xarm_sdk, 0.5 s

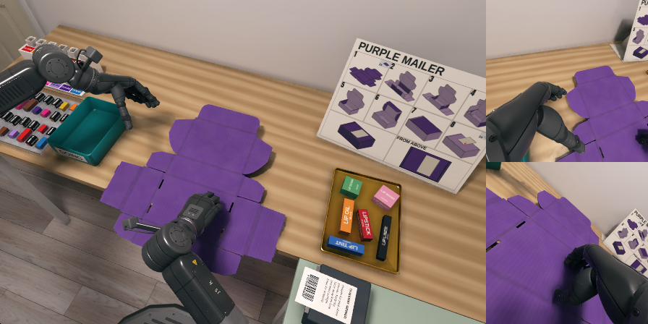R 408 -49 19, 19 0 -98, 98 0 19, 56, tips 15 12 124, 21 83 125, 4 84 125, -12 84 122, -27 86 110. L 575 177 158, -20 -58 -79, -98 3 22, 96, tips 15 12 123, 21 -106 124, 4 -106 125, -13 -107 122, -28 -104 102. Base. Camera 132 -253 754, 54 18 -83, 34 -94 2
right.set_servo_cartesian([407.6, -48.8, 18.8, 168.9, 0.1, 89.7])
right.set_gripper_position(497)
right.move_thumb(15.3, 12.2, 124.4)
right.move_index(20.8, 82.6, 125.4)
right.move_middle(4.0, 83.9, 125.2)
right.move_ring(-12.4, 84.0, 121.6)
right.move_little(-27.2, 86.1, 109.7)
left.set_servo_cartesian([575.1, 177.4, 157.7, 164.6, -34.9, -82.9])
left.set_gripper_position(850)
left.move_thumb(15.1, 12.1, 123.0)
left.move_index(21.1, -106.0, 124.1)
left.move_middle(3.9, -106.2, 125.5)
left.move_ring(-12.5, -106.9, 121.5)
left.move_little(-28.1, -104.4, 102.2)
base.move(0.0, 0.0, 0.0)

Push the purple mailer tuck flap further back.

right.set_servo_cartesian([400.2, -49.6, 15.8, 149.6, 0.2, 89.8])
right.set_gripper_position(444)
right.move_thumb(15.2, 15.2, 124.3)
right.move_index(20.8, 80.7, 125.5)
right.move_middle(4.0, 82.1, 125.1)
right.move_ring(-12.4, 83.8, 121.6)
left.set_servo_cartesian([627.4, 174.8, 201.8, 156.7, -48.3, -76.4])
left.move_thumb(15.1, 12.0, 123.1)
left.move_index(21.1, -105.7, 124.2)
base.move(-0.1, 0.1, 0.0)
